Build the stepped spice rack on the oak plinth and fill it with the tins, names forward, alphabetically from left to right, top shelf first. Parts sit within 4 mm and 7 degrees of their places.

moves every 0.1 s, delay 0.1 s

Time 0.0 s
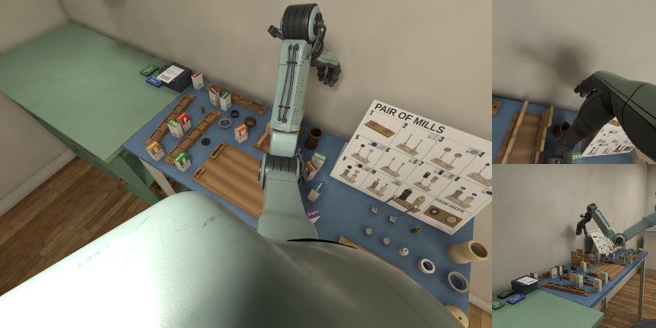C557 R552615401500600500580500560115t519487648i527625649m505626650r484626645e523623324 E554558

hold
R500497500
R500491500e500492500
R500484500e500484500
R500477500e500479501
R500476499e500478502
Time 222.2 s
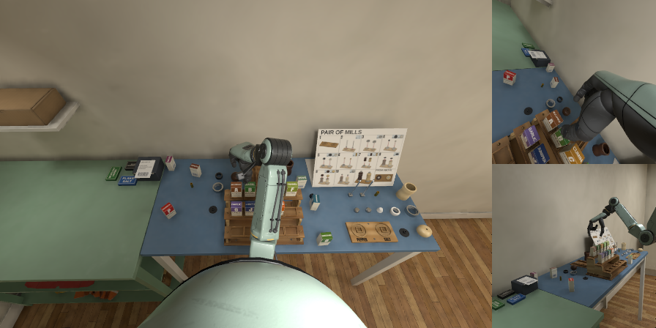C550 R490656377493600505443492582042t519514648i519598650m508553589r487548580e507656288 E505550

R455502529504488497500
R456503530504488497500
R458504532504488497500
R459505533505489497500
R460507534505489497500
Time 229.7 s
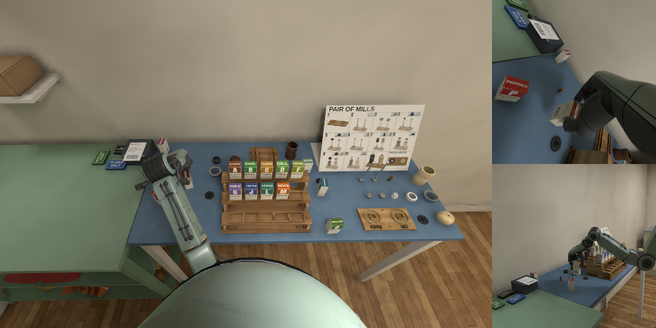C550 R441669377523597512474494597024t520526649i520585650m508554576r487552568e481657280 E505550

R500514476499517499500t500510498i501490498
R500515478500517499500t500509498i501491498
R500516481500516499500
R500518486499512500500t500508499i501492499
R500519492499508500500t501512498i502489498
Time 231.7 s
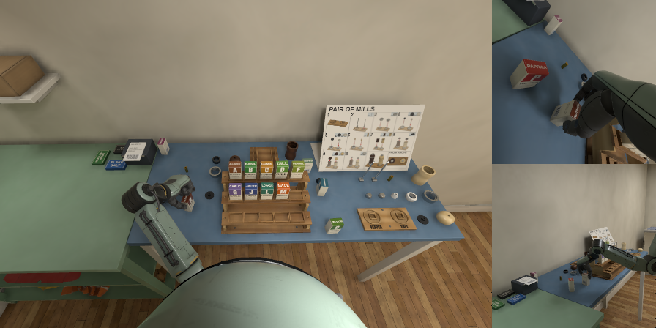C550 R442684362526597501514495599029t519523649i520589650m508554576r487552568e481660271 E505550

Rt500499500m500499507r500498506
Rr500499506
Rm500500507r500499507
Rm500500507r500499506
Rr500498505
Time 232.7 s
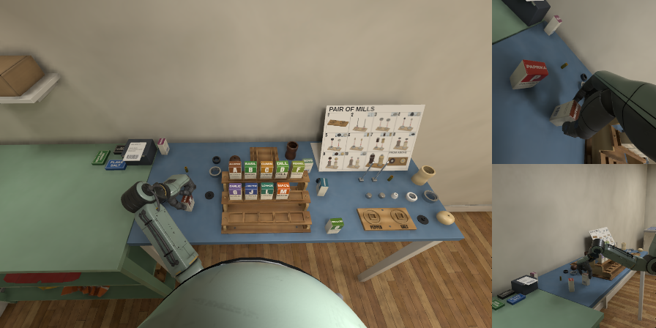C550 R442682361526597501514495599032t519521649i520591650m508552589r487548579e480659271 E505550

R501474499501494501500
R501480499501489502500
R502487499501485503500
R502492499501483503500
R501496499500482503500
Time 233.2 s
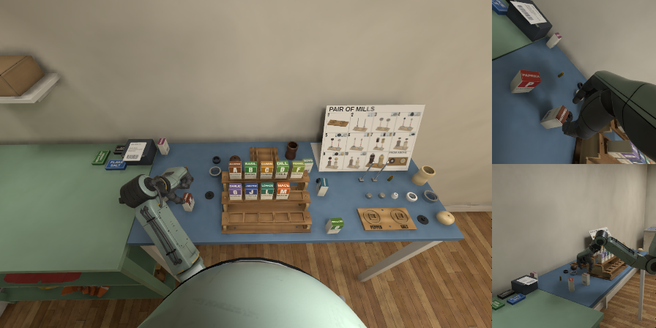C550 R442671362523597507499493600032t519521649i520591650m508552589r487548579e482660271 E505550

R501497499500482503500
R501498500500483504500
R501499499500483504500
R501498500500482503500
R501499500500482503500
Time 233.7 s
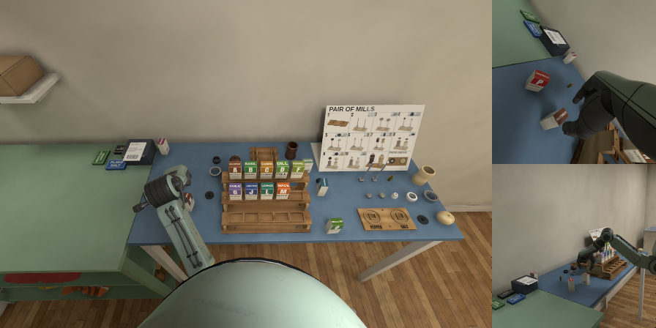C550 R442670361512598514463492592032t519521649i520591650m508552589r487548579e490662267 E505550

R502500500500483504500
R502500500500483504500
R502499500499482504500
R501499500499482504500
R501499500499482503500
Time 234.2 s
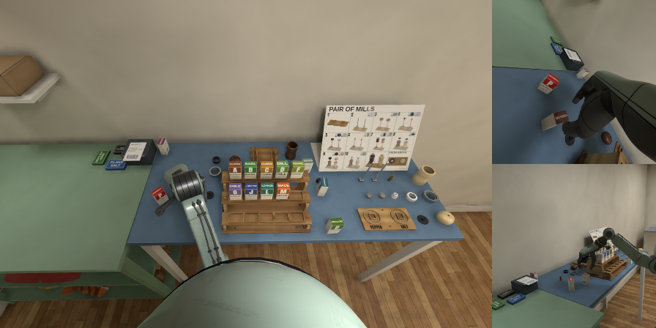C550 R442669361501599515434489574032t519521649i520591650m508552589r487548579e494663268 E505550

R501499500499482503500
R501499501499483504500
R501500501499483504500
R502500500498482503500
R502500500498482503500
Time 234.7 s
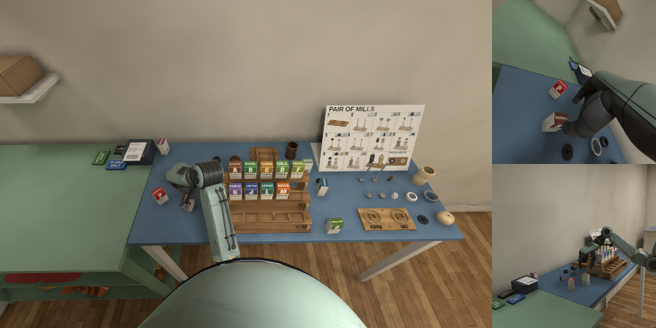C550 R442669361490599512413485548032t519521649i520591650m508552589r487548579e496661274 E505550

R501501501498483503500
R501501501498483503500
R501503501498484502500
R501506501498487502500
R500511501499492501500
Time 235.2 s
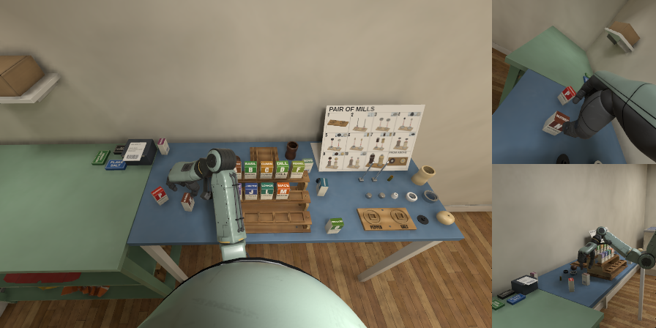C550 R443670361482598505403481518032t519521649i520591650m508552589r487548579e497658283 E505550

R500516500
R500511499
R500504499500500500500
hold
hold
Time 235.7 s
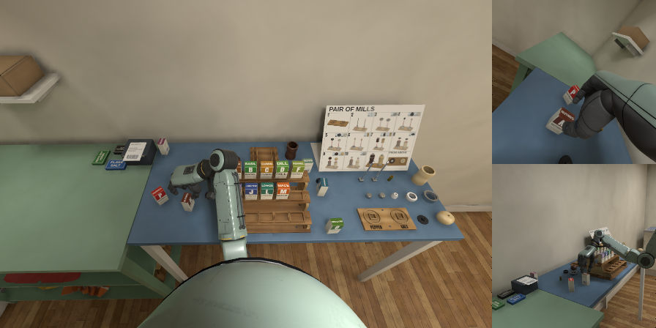C550 R442675361481598503403481513032t519521649i520591650m508552589r487548579e497658283 E505550

R500507501500501500500t500502500i500498500
R500515500499502500500t500505500i500494500
R499518500t500508500i500491500
R499516500t500510500i501490500
R500511500t500509500i500494500
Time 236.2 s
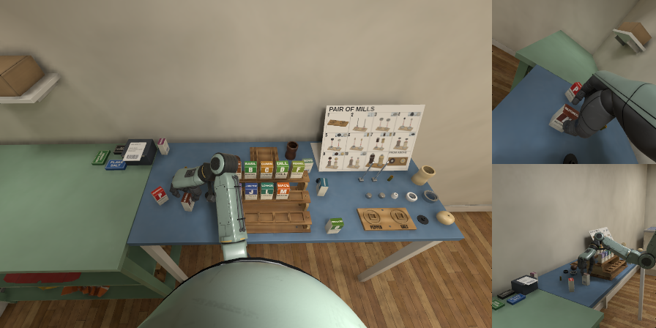C550 R442680362481598502403481515025t519526649i520586650m508552589r487548579e497659281 E505550

R501506500t500503500i500494500
Ri500497500
R500501500t501508498i502489497m500500499r500500499
Rt502518495i503482494m500499496r500500496
Rt502521494i503481494
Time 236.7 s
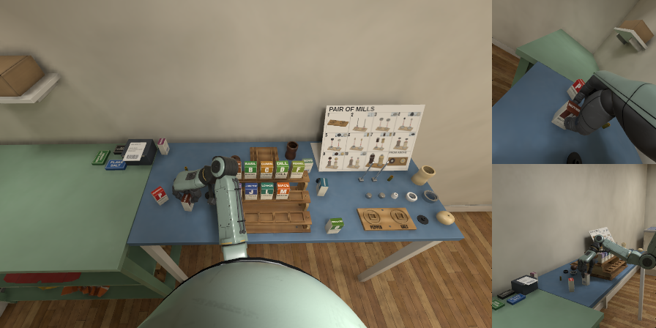C550 R442684362481598503403481515013t519533649i521577650m508552589r487548579e497659280 E505550

Rt502519495i503483495m500500496r500500496
Rt502520495i503482495m500500496r500500497
R500499500t502518495i503483495m500500496r500500497
R500496500t502517495i502484495m500500496r500501497
R500483500t501514496i501486496m500500496r500501497
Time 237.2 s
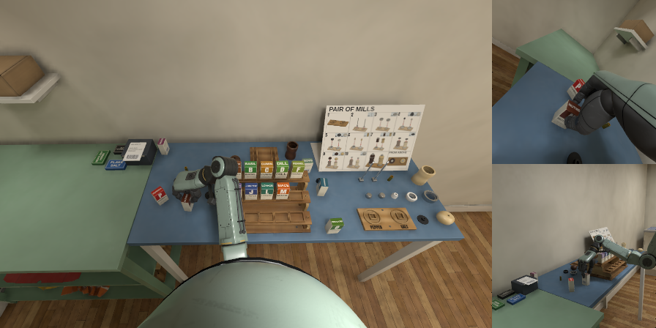C550 R442683362481598502403481515012t519534648i522577650m508552582r487549573e497659280 E505550

R500469500t502512497i501488497m500500496r500501497
R500456500i501489497m500500497r500501497
R501449500500501500500t502511497m500501498
R505447499500503501500i501490497m500501498r500501498
R511447499500505503500t501510498m500502498r500502499
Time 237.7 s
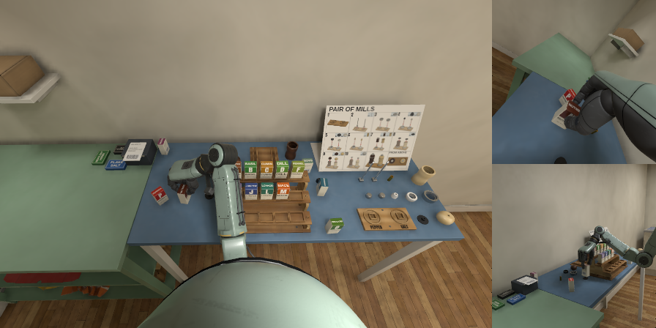C550 R443665362481598503403481516013t520533648i521577650m508552577r487550569e496657286 E505550

R520451499501510505500t501512497
R527456498502514506500t501514497i502488497
R534461497502516507500t501516496i502487496
R539466497502517507500i502486496
R544471498502517506500
